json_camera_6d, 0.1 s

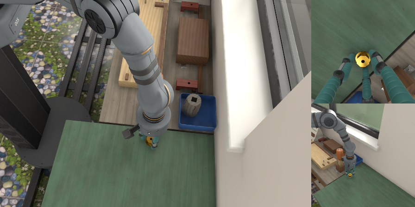R -15 124 906, -5 49 87, -97 -23 7, 42. Base. Camera 872, 5 -49 -87
{"arm": {"position": [-0.015, 0.124, 0.906], "rotation": [-0.236, 0.843, -0.484, -0.970, -0.230, 0.073], "gripper": 0.042}, "base": [0.000, 0.000, 0.000]}

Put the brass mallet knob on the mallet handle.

{"arm": {"position": [-0.015, 0.124, 0.906], "rotation": [-0.235, 0.843, -0.484, -0.971, -0.229, 0.072], "gripper": 0.002}, "base": [0.000, 0.000, 0.000]}
